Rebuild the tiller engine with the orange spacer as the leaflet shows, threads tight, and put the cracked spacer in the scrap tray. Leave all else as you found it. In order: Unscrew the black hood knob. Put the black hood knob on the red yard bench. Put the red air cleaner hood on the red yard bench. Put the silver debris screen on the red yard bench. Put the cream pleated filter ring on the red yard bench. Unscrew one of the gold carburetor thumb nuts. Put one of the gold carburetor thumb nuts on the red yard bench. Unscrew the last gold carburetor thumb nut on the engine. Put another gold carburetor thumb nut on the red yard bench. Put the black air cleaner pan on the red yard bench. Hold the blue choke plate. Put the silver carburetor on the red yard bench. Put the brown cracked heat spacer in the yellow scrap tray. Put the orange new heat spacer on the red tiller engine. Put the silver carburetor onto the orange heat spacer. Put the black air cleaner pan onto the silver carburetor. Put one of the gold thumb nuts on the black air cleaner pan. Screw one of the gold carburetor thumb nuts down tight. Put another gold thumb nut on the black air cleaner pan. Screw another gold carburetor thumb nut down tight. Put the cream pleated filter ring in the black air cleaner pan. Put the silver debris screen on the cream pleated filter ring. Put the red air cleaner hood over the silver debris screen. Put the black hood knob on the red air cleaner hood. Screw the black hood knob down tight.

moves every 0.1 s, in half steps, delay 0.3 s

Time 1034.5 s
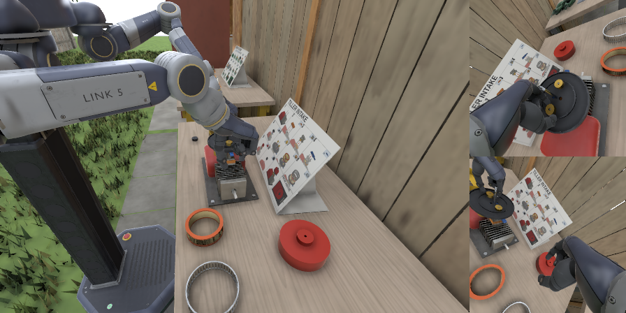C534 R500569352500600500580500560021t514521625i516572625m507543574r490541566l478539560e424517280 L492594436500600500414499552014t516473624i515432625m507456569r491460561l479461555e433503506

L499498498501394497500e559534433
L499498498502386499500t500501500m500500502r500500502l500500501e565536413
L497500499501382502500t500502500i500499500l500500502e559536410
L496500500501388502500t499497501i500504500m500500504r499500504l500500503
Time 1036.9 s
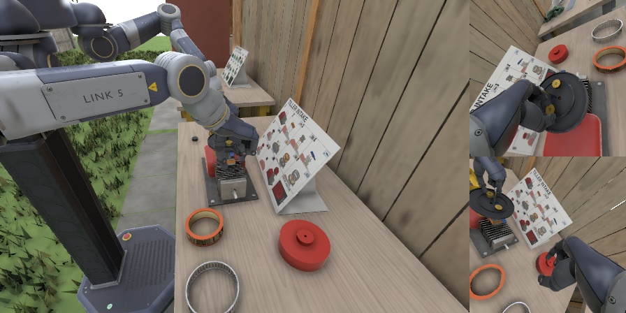C534 R500569352500600500580500560021t514521625i516572625m507543574r490541566l478539560e424517280 L492594436500600501423500564008t515469624i516436625m507456563r490459557l478458551e432503507

L496500500500492500500t500501500i500499500r500501501e505490492
L496500500500476500500t500502500i500498500e503500498
L496500500500464500500t500503500i500497500e503524505
L498500501500454500500t500504500i500497500e504542509
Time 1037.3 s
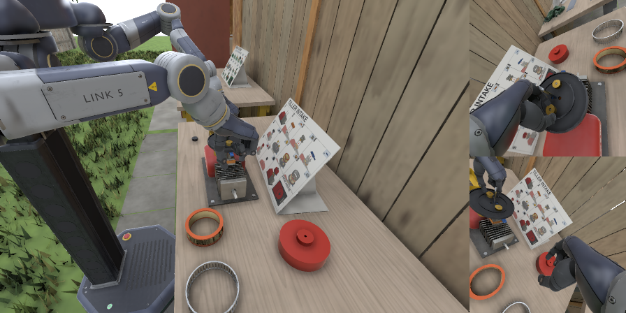C534 R500569352500600500580500560021t514521625i516572625m507543574r490541566l478539560e424517281 L492594436500600501422500563009t515470624i515435626m507456563r490458556l478458551e432503507

L498500501500436500500
L498498501499418498500m500500504r500500502l500501501
L500496500499406498500m500501506
L502498499500394500500t500501500m500500506r500499504l501502505e559538433
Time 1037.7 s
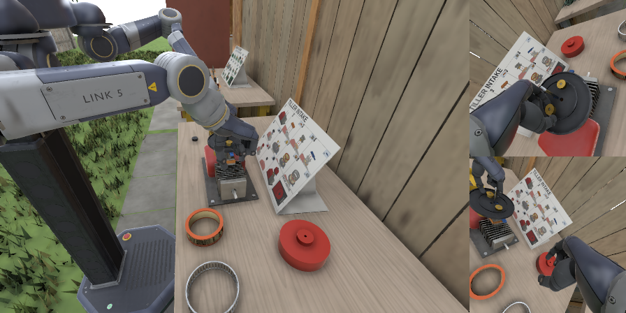C534 R500569352500600500580500560021t514521625i516572625m507543574r490541566l478539560e424517281 L492594436499600501407499537015t515473624i515431626m507456563r490459557l478458551e433507508

L500500500502384499500m499500506r500500504
L497500499502382499500m499500505e561530403
L494500499501390502500t501496501i500506500m500500504r500501505l500500504e549518406
L494498499501408502500
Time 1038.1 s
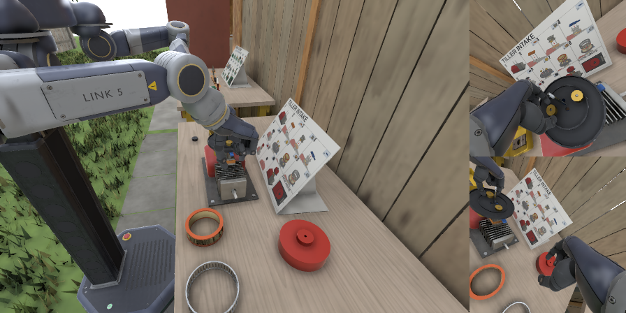C534 R500569352500600500580500560021t514521625i516572625m507543574r490541566l478539560e424517281 L493594436500600499407500464016t515475624i515431626m507457569r490459560l478461555e441517500

L496500500501450502500t500495500
L497500502501512502500t500495499i500505499e499492503
L497500502500566500500t501491497i501510497m500500498r500500497l500500498
L497500502500598500500t501489497i501511497m500500497l501500497e468462568
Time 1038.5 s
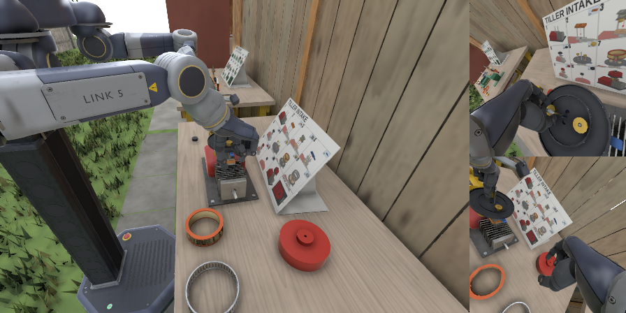C534 R500569352500600500580500560021t514521625i516572625m507543574r490541566l478539560e424517281 L492594436500600500456500410011t515472625i516435626m507457574r490460566l479461559e451523482

L497498502500614500500t500490497m500500497r500500497
L496498500500618500500t499487496i502513496m500500497r500500497l501499497e442466587
L496500500500612500500m500500497r500500497
L496498500500600500500t499488497m500500497r500500497l500500498e447468558
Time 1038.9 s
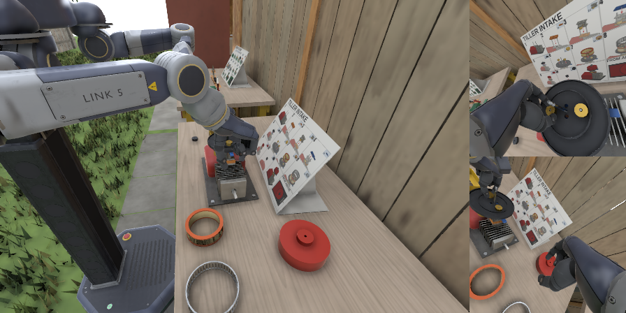C534 R500569352500600500580500560021t514521625i516572625m507543574r490541566l478539560e424517281 L492594436500600500417500445009t516470624i515437625m507457572r490460563l479461557e448519489

L494500502498590501500t499489497i502512496l500500498
L496500500498576501500t500495499i501506499l500500499e475458516
L496498500497558499500t500501500i500501500m500500502r500500501l500500501e489450498
L497498502497546499500t500502500i500499500m500500502
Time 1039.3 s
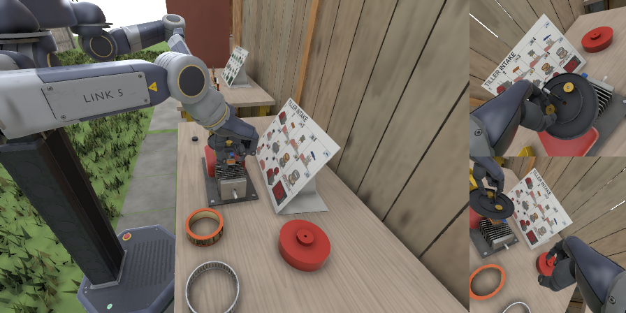C534 R500569352500600500580500560021t514521625i516573625m507543574r490541566l478539560e424517280 L492594436499600501402499521008t516469624i515436625m507457568r491460560l479460554e436512505

L498498501499534498500t500504500i500499499e498484497
L498498501500502500500t500505500i500498499
L497500502500472500500i500498500e504510500
L497500499500460500500i500498500
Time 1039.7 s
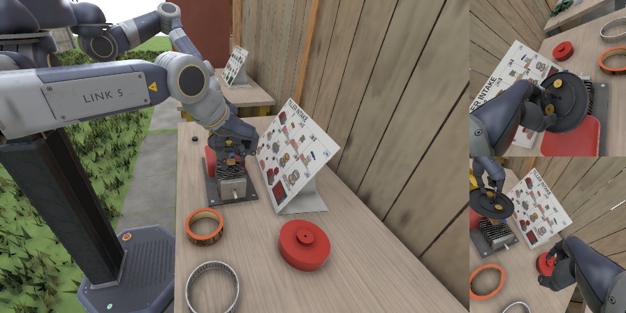C534 R500569352500600500580500560021t514521625i516572625m507543574r490541566l478539560e424517280 L492594436500600500419500559011t516470624i515433626m507457569r491460561l479460555e433502506

L497500499500446500500e506554510
L500498500499426498500m500500502r500500502l500500502
L501496502499410498500t499501500e535548473
L500496500502398499500m499500502r500500502e557534437
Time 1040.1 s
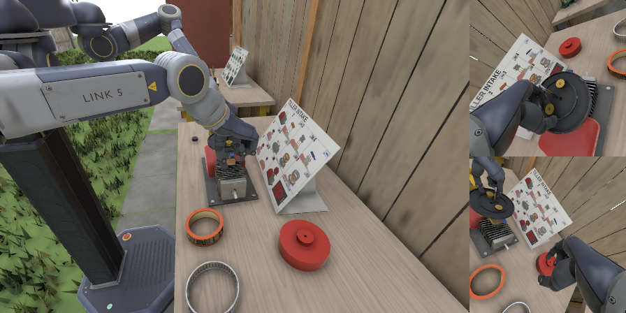C534 R500569352500600500580500560021t514521625i516572625m507543574r490541566l478539560e424517280 L492594436499600501409499542016t516475624i515431625m507457569r491460561l479460555e433504507

L499498498502386499500m499500502r500500502l500500502e566532417
L499500498502382499500m500500502
L497500499500386500500t500497500i500504500m500500502r499500503l500501502e552538407
L496500500501400502500t500496500
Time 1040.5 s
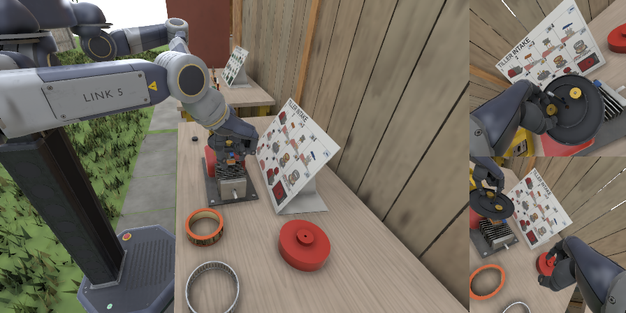C534 R500569352500600500580500560021t514521625i516572625m507543574r490541566l478539560e424517281 L492594436500600500404500472017t515475624i515430625m506457572r491460563l478460557e440515501

L494500502501428502500i500505500
L494500502501488502500t500497500i500504500e506502484
L497500502500546500500t500499500i500502500l501500500
L497498502500588500500t500493499i501508498m500499499r500499498l501500499e472470563
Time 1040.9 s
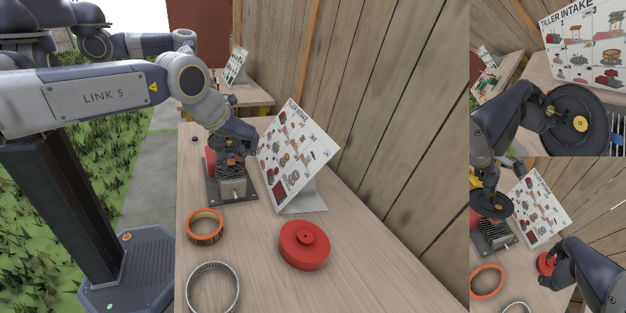C534 R500569352500600500580500560021t514521625i516573625m507543574r490541566l478539560e424517281 L493594436500600500452500412012t515472624i515434625m506457574r490460566l478461559e451523483

L497498502500610500500t501486496i502514495m500500497r500500497l501500497e458460579
L497498502500616500500t501484495i503516495m500500497
L496498500500616500500t501484495i503516495m500500497r500500497l501500497e439468582
L496498500500606500500t500484495m500500497r500500497
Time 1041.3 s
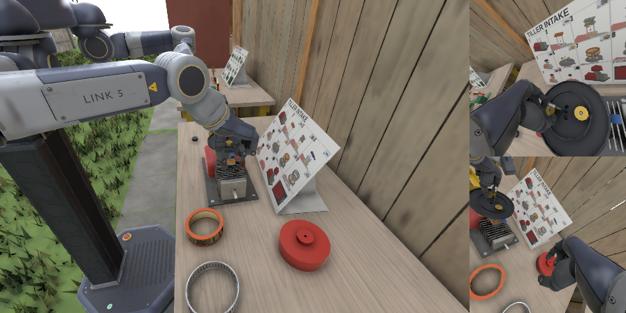C534 R500569352500600500580500560021t514521625i516572625m507543574r490541566l478539560e424517281 L492594436500600500421500438009t516471624i515436625m506457573r490460565l479461559e448520488

L496498500500592500500m500500497r500500497l501499498e454466546
L496498500498580501500i502517494m500500497r500500497l500500498
L496500500497564499500e487456501
L496498500497550499500t501486496m500500497r500499497l500499498
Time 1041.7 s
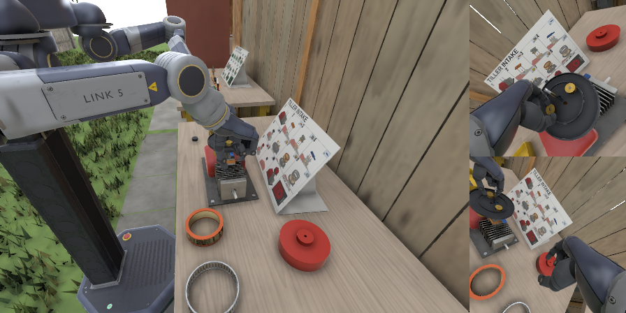C534 R500569352500600500580500560021t514521625i516572625m507543574r490541566l478539560e424517280 L492594436499600501401499515008t516469624i516436625m506457569r490460561l479461555e437513505

L497498502498542501500
L498498501497528499500e499496498
Lm500499498r500499499l500499499
L496498500500502500500
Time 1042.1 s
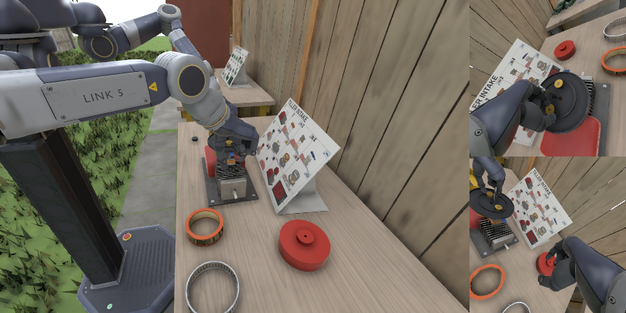C534 R500569352500600500580500560021t514521625i516573625m507543574r490541566l478539560e424517280 L492594436500600501418499558008t515468624i515435625m507456565r490460558l479460552e432504507

hold
Lt501488496i502515495r500499499
L497498499500498500500t500495499i501506499
L496498500500494500500t500501500i500499500r500501500
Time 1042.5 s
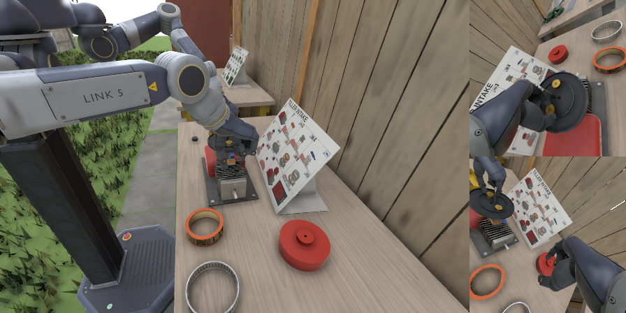C534 R500569352500600500580500560021t514521625i516572625m507543574r490541566l478539560e424517280 L492594436500600500424500565008t515469624i515436625m507456563r490459557l478459551e432503507

L496498500500480500500t500502500i500498500r500501501e506500494
L496500500500466500500t500503500i500497500e502518506
L498500501500458500500t500503500e502536511
L498500501500444500500e509556506
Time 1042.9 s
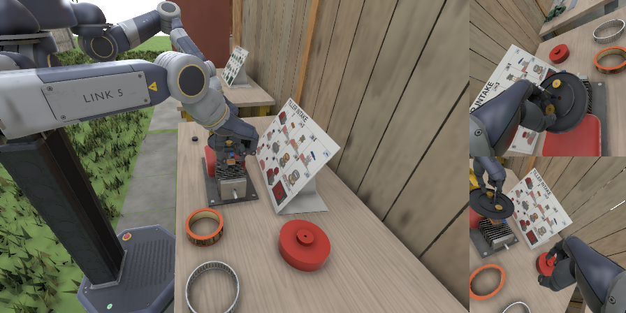C534 R500569352500600500580500560021t514521625i516572625m507543574r490541566l478539560e424517281 L492594436500600500421500561011t515470624i515434625m507455563r490459557l478459551e432502506

L498498501500424500500t500502500m500501503r500500502l500501501
L500496500499408498500t500502500m500501505l500501504e539546465
L500498500501396497500e557534437
L500500500502386499500m500500504r500500502l501501503
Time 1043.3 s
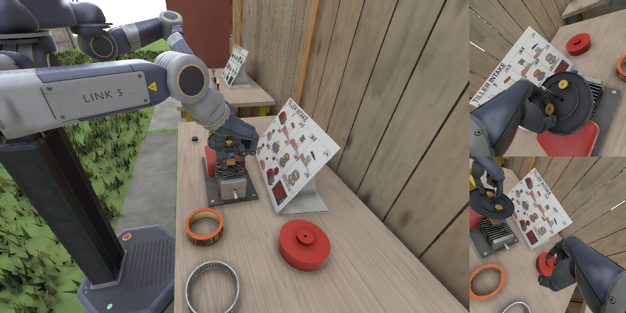C534 R500569352500600500580500560021t514521625i516572625m507543574r490541566l478539560e424517281 L492594436499600500404499527015t515473624i515431625m507456563r490459557l478459551e433509508

L499500498500382500500t500501500m500500505r500502503l501501503e563532405
L494500499501386502500t500496500i500505500m500500506r500501506l501501504e555520405
L496498500501402502500e537518421
L496500500501432502500i500505500l500500502
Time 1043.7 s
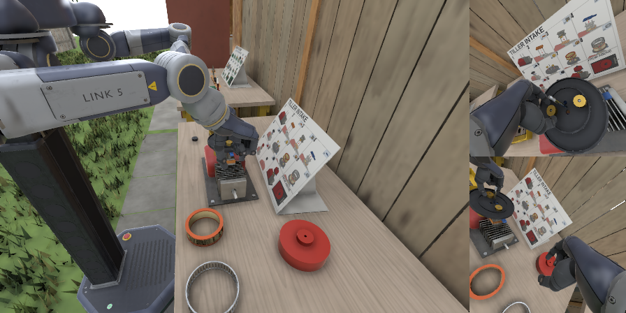C534 R500569352500600500580500560021t514521625i516572625m507543574r490541566l478539560e424517281 L493594436500600499414500449016t515475624i515431625m507457569r490459560l479460556e443518497

L496500500501494502500t501500500
L496500500501552502500t501495499i501507498m500500499r500499500l500500499e487480532
L497500502500590500500t501489497i502513496m500500497r500500497l500500497
L497500502500610500500t501485495i503516494l501500497e456462583
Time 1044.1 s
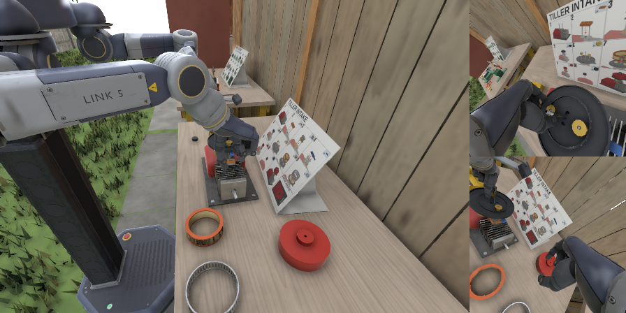C534 R500569352500600500580500560021t514521625i516572625m507543574r490541566l478539560e424517281 L492594436500600500457500410011t515472624i515435626m507457574r490460565l479461559e451523481

L496498500500618500500m500500497r500500497l501499497e445460585
L496498500500616500500t500484496i502516495m500500497r500500497
L496498500500604500500t500485496m500500497l500500498e444470565
L496498500498592501500i503517495m500500497r500500497l500500498
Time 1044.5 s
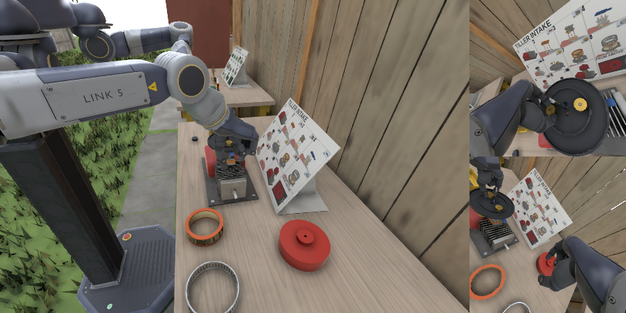C534 R500569352500600500580500560021t514521625i516573625m507543574r490541566l478539560e424517281 L492594436500600500409500459008t516470624i516437625m507457571r491460563l479461557e446517493

L496500500498578501500t500492498i502511497m500500499r500500499l500500499e471460521
L496500500497560499500t500499499i500503499m500500501r500500501l500500501e487456501
L496500500497548499500t500502500i500500499m500500502e496456491
L497498499498540501500t500503500i500499500
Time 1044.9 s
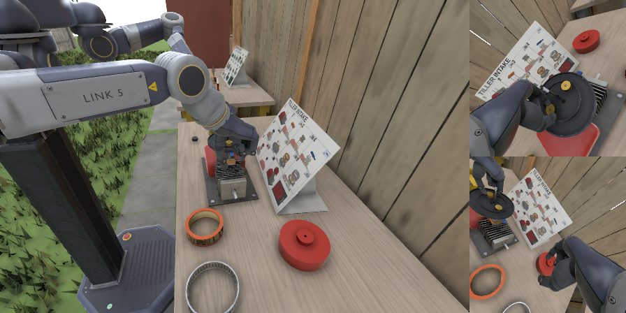C534 R500569352500600500580500560021t514521625i516572625m507543574r490541566l478539560e424517280 L492594436499600501405499532007t516468624i515436626m507456567r491460560l479460554e435510507

L498498501500512500500t500504500i500498499
L498500501499480498500i500499500e503504498
L497500499499462498500e503530508
L497498499500450500500e505550511
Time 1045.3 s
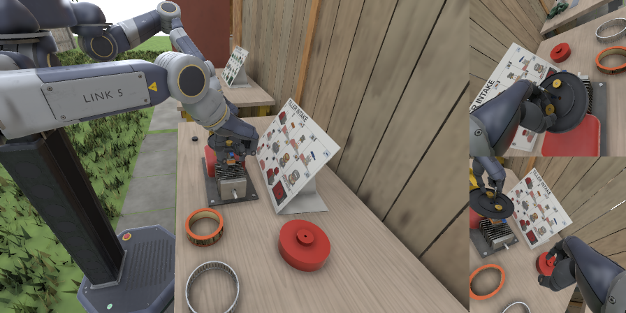C534 R500569352500600500580500560021t514521625i516572625m507543574r490541566l478539560e424517280 L492594436499600500421499561011t516471624i515433626m507456569r491460561l479460555e433502506

L498498501500432500500t500501501i500499500m500500502r500500502l500500502
L501498502499414498500r500500503
L500498500499400498500m499500502e550538449
L500498500500390500500t499501500m499500502l500500502
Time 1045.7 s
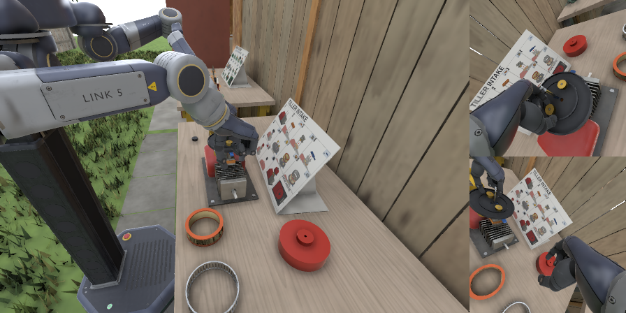C534 R500569352500600500580500560021t514521625i516572625m507543574r490541566l478539560e424517280 L492594436499600500406499533014t516473623i515432625m507457569r491460561l479460555e433507507

L500498500501384502500m500500502r499500502e565532406
L497500499501382502500t499499500i500502500m500500503l500501502
L494500499503396501500t500495500i500505500e543532415
L493502500503416501500i500505500r500499501
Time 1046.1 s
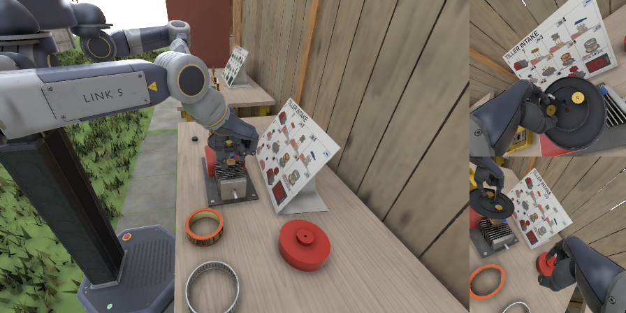C534 R500569352500600500580500560021t514521625i516573625m507543574r490541566l478539560e424517281 L492594436500600499409500458016t515475624i515431625m506457572r491460564l479460558e442516498

L496500500501468502500t500499500i500501500
L497500502501530502500t501495499i501506499m500500499r500499500
L498498504500578500500t501489497i502512496m500500497r500500497l501499498e476470556
L497498502500604500500t501484495i502517494e464460573
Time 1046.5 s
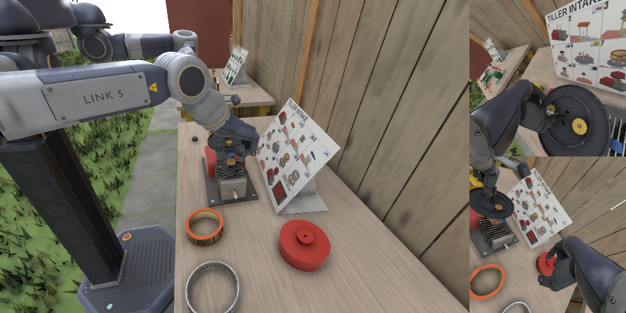C534 R500569352500600500580500560021t514521625i516572625m507543574r490541566l478539560e424517281 L492594436500600500457500410011t515471624i515434626m506457574r490460566l478461559e451523481

L497498502500616500500i502515495m500500497r500500497l501499497e448462588
L496498500500618500500t500484495m500500497r500500497e439466587
L496498500500608500500m500500497r500500497l500500498
L496498500498596501500i503516495m500500497r500500497l500500498e451468550
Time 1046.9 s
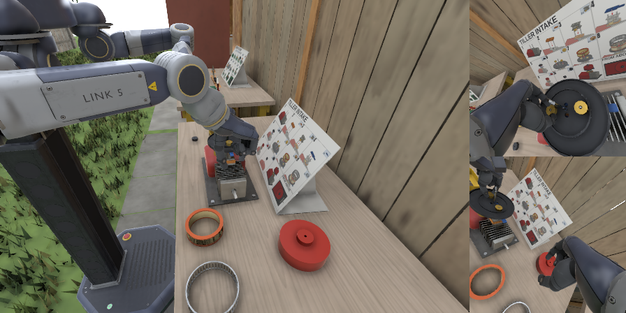C534 R500569352500600500580500560021t514521625i516572625m507543574r490541566l478539560e424517281 L492594436500600500413500451008t516470624i515437625m506457572r490460563l479460557e447519491

L496500500498586501500
L496500500497570499500m500500497r500499497l500499498e479458511
L496498500497552499500e493452493
L497498502498544501500m500500497r500499498l500499498
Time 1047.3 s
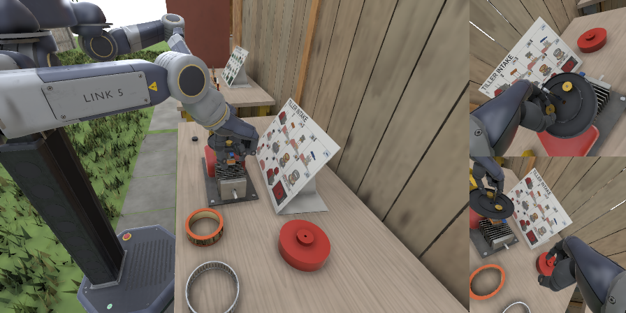C534 R500569352500600500580500560021t514521625i516572625m507543574r490541566l478539560e424517280 L492594436499600501404499526007t516468624i515436625m507457568r490460560l479460554e435511506

L498498501499534498500e499492498
Lt502486496m500499498r500499498l500499498
hold
L497498499498500501500
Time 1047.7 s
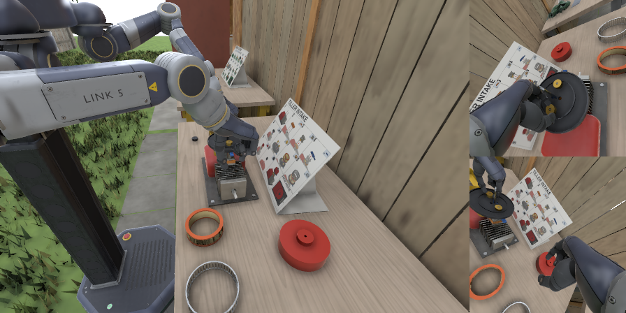C534 R500569352500600500580500560021t514521625i516572625m507543574r490541566l478539560e424517280 L492594436500600501421499562007t515468624i516436625m507457565r490459557l478459552e433502506

hold
hold
hold
hold
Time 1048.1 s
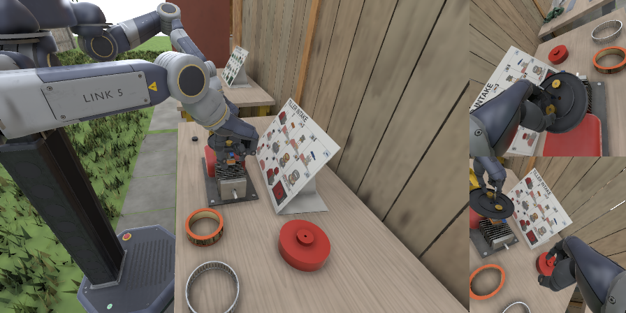C534 R500569352500600500580500560021t514521625i516572625m507543574r490541566l478539560e424517280 L492594436500600500424500564008t515469624i516436625m507456563r490458556l478458551e432503507

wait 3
L496498500500498500500t501493498i501508498
L496500500500492500500t500499500i500500501
L494500499500478500500t500502500i500499500e506496491
L494500499500464500500t500503500i500498500e502520506
L497500499500456500500t500504500i500497499e504540509
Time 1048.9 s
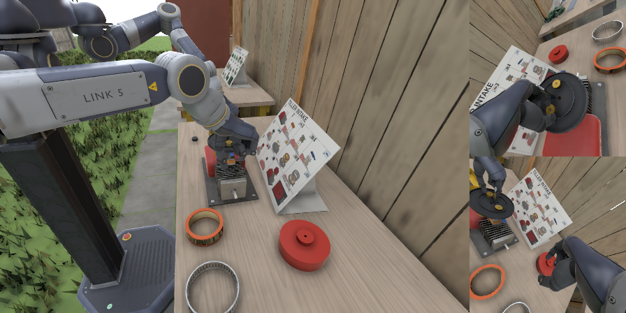C534 R500569352500600500580500560021t514521625i516572625m507543574r490541566l478539560e424517281 L492594436500600500422500563009t515469624i516435625m507456563r490458556l478458551e432503507

L498500501500438500500e510558505
L499498503500420500500m500500501r500500501
L501496502502406499500m500500502r500501502l500501501e543544463
L500498500502394499500t501501500i500501500m500501503e562532429
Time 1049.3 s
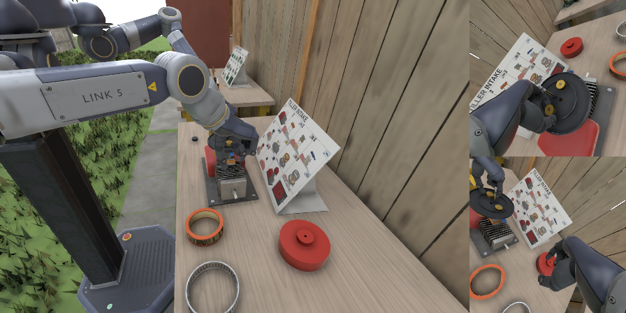C534 R500569352500600500580500560021t514521625i516572625m507543574r490541566l478539560e424517280 L492594436499600500408499538014t514473624i516432625m507456563r490458556l478458551e433506507

L499500498502386499500i499500500m500501505r500500504l501503503
L499500498500382500500t500502500m500500506r500501503l501501505e560532404
L497500499500388500500t500496500i500504500m500500507r500501508l501501507e550520408
L496500500501406502500t500496500i500504500
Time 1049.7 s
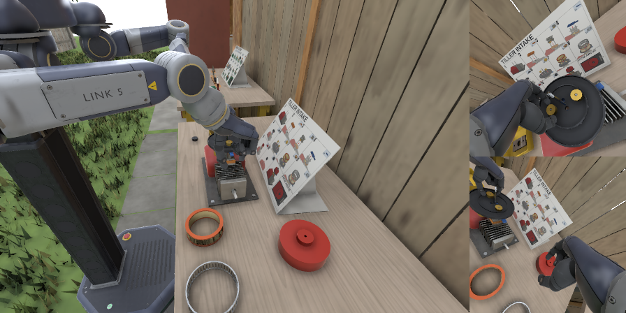C534 R500569352500600500580500560021t514521625i516572625m507543574r490541566l478539560e424517281 L492594436500600499406500466015t515474624i516431625m507456566r490459558l478459552e441516500

L494500502501444502500i500504500
L494500502501506502500e502490499
L497498502501560502500t500494498i501508498m500500499r500500499l500500499e487472535
L497498502500596500500t501488497i502513496m500500497r500500497l500500497
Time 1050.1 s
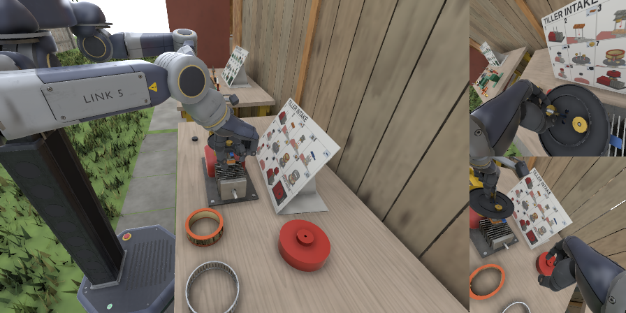C534 R500569352500600500580500560021t514521625i516572625m507543574r490541566l478539560e424517281 L492594436500600499455500411011t515471624i515434625m507457573r490460566l479461559e451522482

L497500502500612500500t501487496i502514495e454464584
L497500499500618500500t501486496i503515495m500500497r500500497l501499497
L497498499500614500500m500500497r500500497e440466577
L496498500499600498500m500500497l501499498
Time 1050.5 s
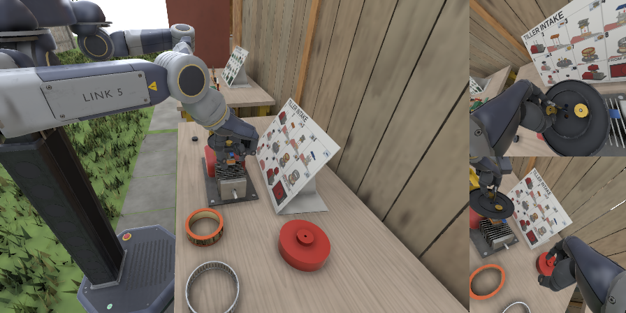C534 R500569352500600500580500560021t514521625i516572625m507543574r490541566l478539560e424516281 L492594436500600500418500443008t516469623i515436625m507457572r490460564l479461557e448519489

L494500499498590501500m500500497r500500497l500500498e458464539
L494500499498576501500t500494498i500507498m500500499r500500499l500500499
L494500499497558499500t500501500i500501500m500500502r500500501l500500501e489450498
L496500500497546499500t500502500i500499500
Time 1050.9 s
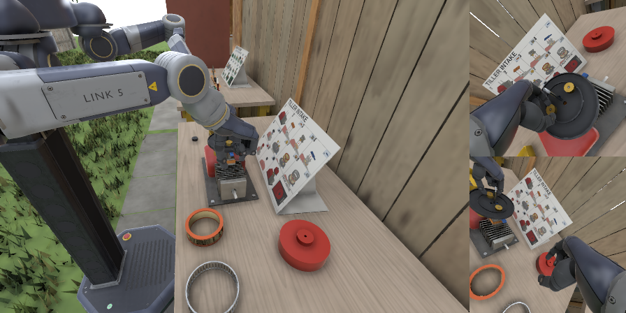C534 R500569352500600500580500560021t514521625i516572625m507543574r490541566l478539560e424517281 L492594436500600501402500520007t515468623i516436625m507456568r491460561l479460554e436511505

L497498499498536501500t501504501i501499500
L500498500498506501500t501503500
L498500501500476500500e505506497
L497500499500462500500
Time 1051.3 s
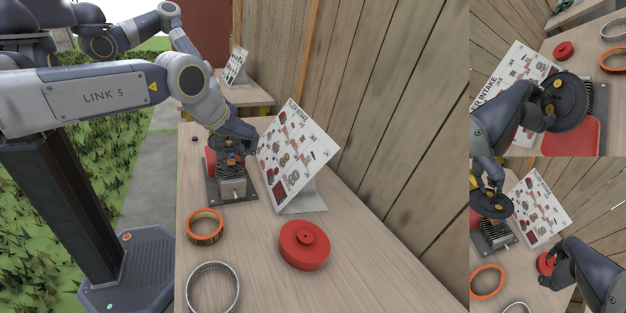C534 R500569352500600500580500560021t514521625i516572625m507543574r490541566l478539560e424517280 L492594436500600501419500559010t515470623i516433625m507457569r491460561l479460555e433502506

L498498501500448500500e505550511
L498498501502428499500
L498498501501414497500
L500498500499400498500e550540449
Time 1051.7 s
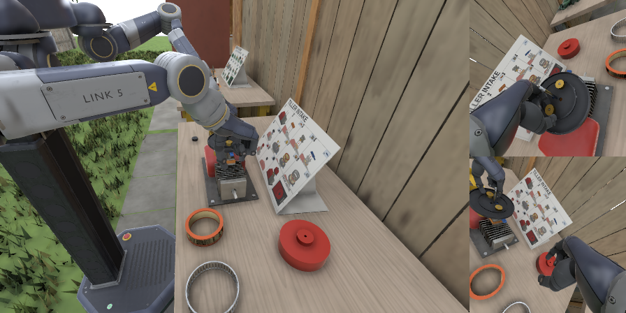C534 R500569352500600500580500560021t514521625i516573625m507543574r490541566l478539560e424517280 L492594436499600500410499544013t516472623i516433625m507456569r491460561l479460555e433503506

L500500500500388500500e563530421
L500500500502384499500
L497498499502384499500t499501501i499501500m499500505r499500505l500501505e555540408
L496500500501396502500t499503501i499503500e541530416
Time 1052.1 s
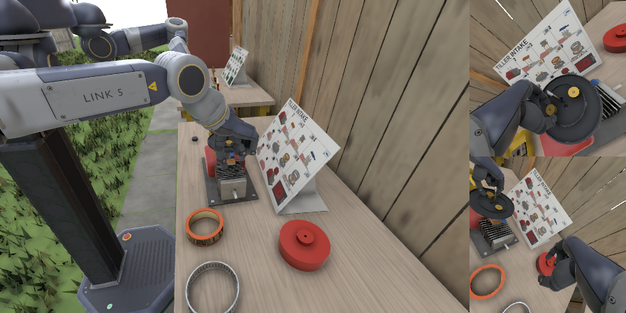C534 R500569352500600500580500560021t514521625i516572625m507543574r490541566l478539560e424517281 L492594436500600499403499476013t516472623i516433625m507456569r491460561l479460555e439514502

L496500500501418502500i499503500
L496500500501474502500t500499500i499500500
L496500500501536502500t500493499i500505499m500500499r500500499l500500499
L495500503500582500500t501487497i502511497m500500497r500500497l500500497e477470553
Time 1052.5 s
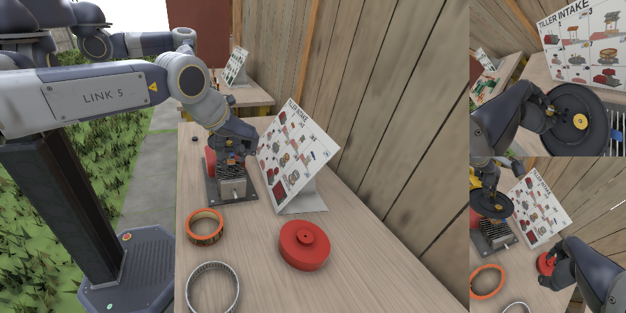C534 R500570352500600500580500560021t514521625i516573625m507543574r490541566l478539560e424517281 L492594436501600500450500413014t515474624i516434625m506457574r490460566l479461559e450521484

L497498502500606500500t501484496i502516495l501500497
L498498501500616500500i502515495m500500497r500500497l501499497e448464588
L497498499498618501500t501486496i503516495m500500497r500500497e440464584
L496498500498608501500m500500497r500500497l500500498
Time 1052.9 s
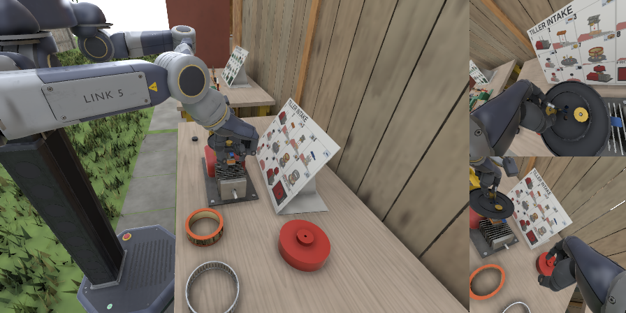C534 R500569352500600500580500560021t514521625i516572625m507543574r490541566l478539560e424517281 L492594436500600500424500435009t516470624i515436625m506457572r490460564l478461558e449520487

L496500500499594498500t501486496m500500497r500500497l500500498e451470550
L494500499497584499500i502516495m500500497r500499497l500500498
L494498499498566501500e483456506
L494498499498550501500m500500497r500499498l500499498e495452492
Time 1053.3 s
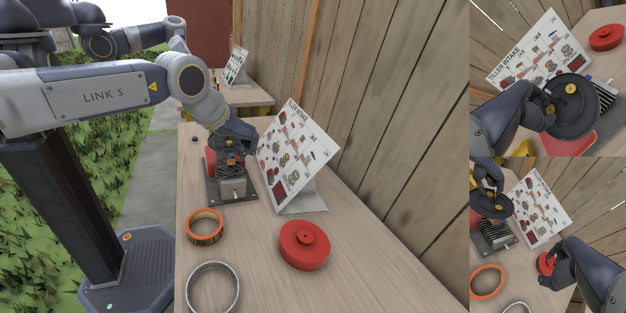C534 R500569352500600500580500560021t514521625i516572625m507543574r490541566l478539560e424517281 L492594436499600501401499512008t516469624i516436625m506456568r490460561l479460555e437513504

L496500498498544501500
L497498499497532499500e499494498
L497498499497514499500m500499499r500499499l500499499
hold
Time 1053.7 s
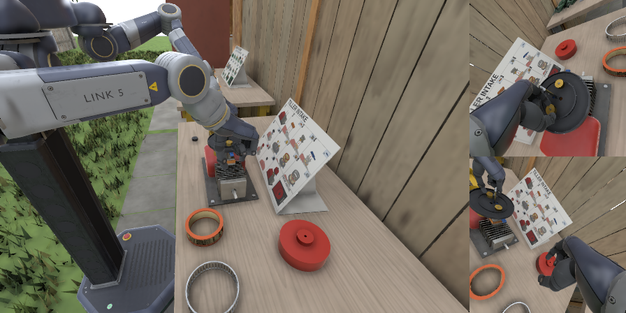C534 R500569352500600500580500560021t514521625i516572625m507543574r490541566l478539560e424517280 L492594436499600501417499556007t516468624i515435625m506456565r490459558l478459552e433503506

hold
L496500498500498500500t500490497i502513496r500499499
L496502498500492500500t500497499i501504499r500500499
L494502499500478500500t500501500i500499500r500501500e506500494
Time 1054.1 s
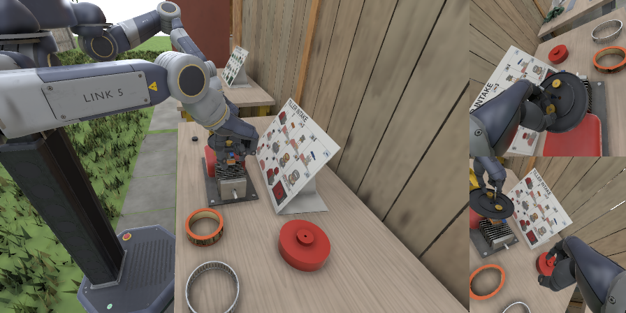C534 R500569352500600500580500560021t514521625i516572625m507543574r490541566l478539560e424517280 L492594436500600500423500564008t517468624i515435625m506456563r490458557l478458551e432502506

L494502499498466501500t500502500i500498500e503526505
L496502498498460501500t500503500i500497500r500500501e501550516
L500500500500458500500t500503500e503564515
L499498503502452499500e505566508
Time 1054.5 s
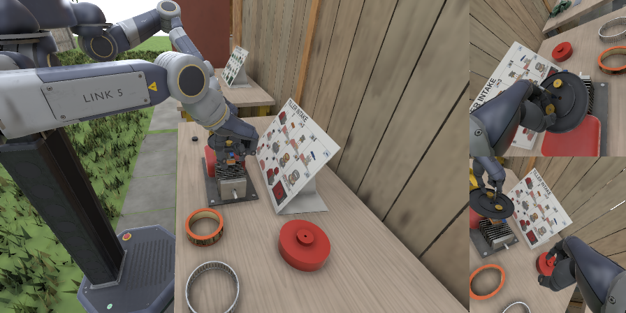C534 R500569352500600500580500560021t514521625i516572625m507543574r490541566l478539560e424517281 L492594436500600501417500556010t516469624i515433626m506455563r490459556l478458551e433501505

L499498503502430499500t500503500m500501505r500502503l500501501
L500498500499408498500t499503501m500502507r500501506l501503503e544542457
L501498497499396498500m500501507l500501503
L499498498502392499500t499497501i500504500m500500507r500500506l501501507e563532417
